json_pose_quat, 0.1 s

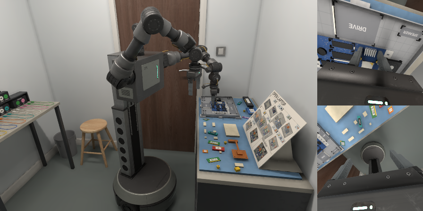R 455 -41 1108, 0 0 -100, 0 -100 0, 110. L 439 449 847, 0 1 -100, -35 94 1, 44. Base. Camera 849 -1110 1509, -47 78 -40, 86 50 -4
{"right": {"position": [0.455, -0.041, 1.108], "rotation": [0.000, 1.000, 0.000, 0.000], "gripper": 0.110}, "left": {"position": [0.439, 0.449, 0.847], "rotation": [0.003, -0.176, 0.984, 0.003], "gripper": 0.044}, "base": [0.000, 0.000, 0.000]}

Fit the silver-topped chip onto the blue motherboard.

{"right": {"position": [0.455, -0.041, 1.107]}, "left": {"position": [0.440, 0.446, 0.862], "rotation": [0.003, -0.172, 0.985, 0.003]}}
